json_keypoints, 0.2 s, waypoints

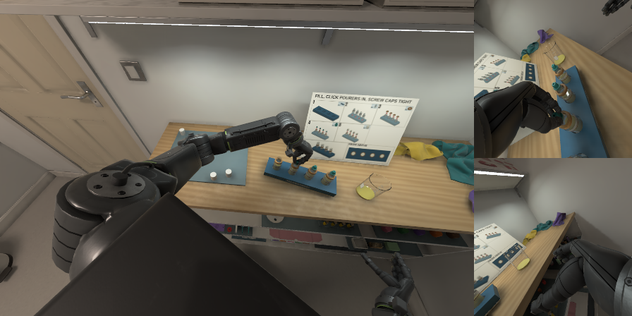R 411 -272 919, 77 54 -34, 57 -82 -1, 81, tips 13 -10 103, 18 89 104, 4 90 105, -11 90 102, -24 88 86. L 567 67 960, -2 3 -100, -61 79 3, 5, tips 13 -29 105, 20 -46 105, 5 -48 104, -8 -35 48, -18 -35 44. Base. Head 36 52. Camera 112 43 1475, 50 36 -79, 59 -81 0
{"right": {"points": [318.5, -336.9, 959.6, 382.4, -230.9, 919.3, 439.8, -313.5, 918.8], "thumb": [12.6, -10.2, 102.9], "index": [17.8, 89.0, 104.3], "middle": [3.7, 89.6, 105.3], "ring": [-11.1, 89.8, 102.1], "little": [-23.6, 87.7, 85.8]}, "left": {"points": [568.4, 63.4, 1080.1, 558.9, 77.0, 960.6, 574.3, 57.1, 959.7], "thumb": [12.7, -28.7, 104.5], "index": [19.6, -45.5, 105.0], "middle": [4.8, -47.6, 104.3], "ring": [-8.1, -35.2, 48.1], "little": [-18.3, -34.6, 44.1]}, "base": [0.0, 0.0, 0.000], "head": [0.626, 0.910]}

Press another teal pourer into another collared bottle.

{"right": {"points": [318.9, -336.8, 959.5, 382.7, -230.8, 919.1, 440.2, -313.4, 918.6], "middle": [3.7, 89.8, 105.3], "little": [-23.6, 87.8, 85.9]}, "left": {"points": [568.8, 63.8, 1077.9, 560.6, 75.5, 958.3, 572.8, 59.7, 957.6], "thumb": [13.2, -38.2, 101.8], "index": [18.9, -42.6, 103.8], "middle": [4.8, -44.2, 103.4], "ring": [-8.1, -35.3, 47.8], "little": [-18.1, -34.6, 44.2]}, "base": [-0.1, 0.0, 0.000]}
